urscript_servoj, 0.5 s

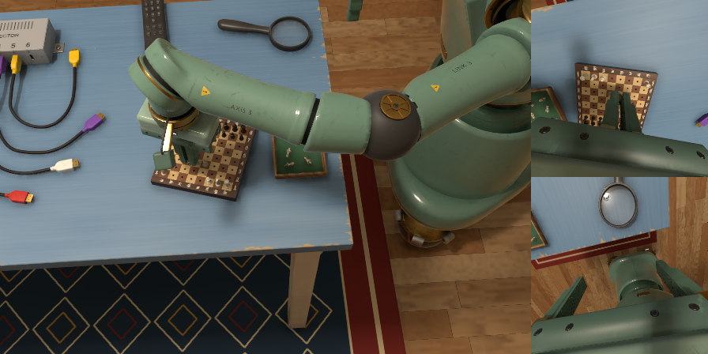R joints 141 4 -89 104 -94 104 -113, 409 54 914, 0 0 -100, 0 -100 0, 110. L joints 120 37 -89 57 134 -121 129, 698 336 847, 0 0 -100, 93 -38 0, 5. Torso joints 104. Camera 583 780 1600, -1 -47 -88, -100 6 -2
servoj([2.4670, 0.0698, -1.5594, 1.8173, -1.6336, 1.8085, -1.9756]) # right
rq_move(0) # right
servoj([2.0930, 0.6463, -1.5513, 0.9927, 2.3321, -2.1173, 2.2597]) # left
rq_move(243) # left
set_torso([0.104])

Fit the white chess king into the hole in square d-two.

servoj([2.0549, 0.6595, -1.5619, 1.0181, 2.2858, -2.0442, 2.3294]) # left
rq_move(255) # left
